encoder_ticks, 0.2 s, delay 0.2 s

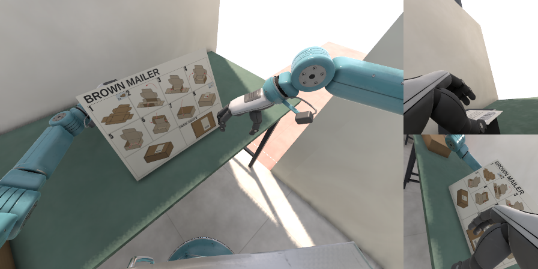R joints 89 56 -80 119 92 -58 -12, 446 -140 154, 0 0 -100, 31 95 0, 70, tips 15 4 124, 21 89 125, 4 89 126. L joints 48 32 -27 54 140 -35 -70, 703 255 104, 48 -71 -51, -72 1 -69, 42, tips 15 -19 124, 21 -75 125, 4 -75 125. Torso joints 250. Base. Camera 166 -7 513, 60 -6 -80, -9 -100 0
3063,2686,1139,3399,3098,1393,1915,70,15,4,124,21,89,125,4,89,126,2598,2409,1737,2664,3640,1651,1252,42,15,-19,124,21,-75,125,4,-75,125,250,0,0,2048

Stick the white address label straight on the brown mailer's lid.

3064,2686,1140,3399,3098,1393,1915,69,15,4,124,21,89,125,4,89,126,2606,2308,1836,2560,3607,1616,1170,41,15,-19,124,21,-75,125,4,-75,125,250,0,0,2048
